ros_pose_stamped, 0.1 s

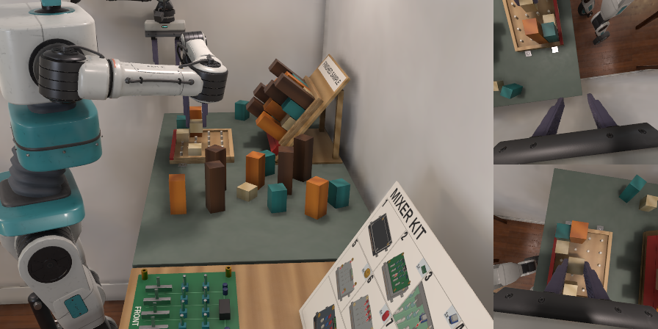R 452 123 86, 9 23 -97, 93 -37 0, 37. L 463 427 167, 0 0 -100, -93 36 0, 58. Camera -79 -1379 675, 38 82 -42, 91 -42 1
right_pose: {position: {x: 0.4518, y: 0.1227, z: 0.0865}, orientation: {x: -0.821, y: -0.558, z: -0.101, w: 0.071}}
right_gripper: {position: 0.0370}
left_pose: {position: {x: 0.4632, y: 0.4271, z: 0.1673}, orientation: {x: -0.568, y: 0.823, z: 0.001, w: 0.002}}
left_gripper: {position: 0.0580}

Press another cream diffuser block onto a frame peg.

right_pose: {position: {x: 0.4488, y: 0.1273, z: 0.0833}, orientation: {x: -0.820, y: -0.559, z: -0.101, w: 0.072}}
right_gripper: {position: 0.0001}
left_pose: {position: {x: 0.4634, y: 0.4272, z: 0.1675}, orientation: {x: -0.568, y: 0.823, z: 0.001, w: 0.002}}
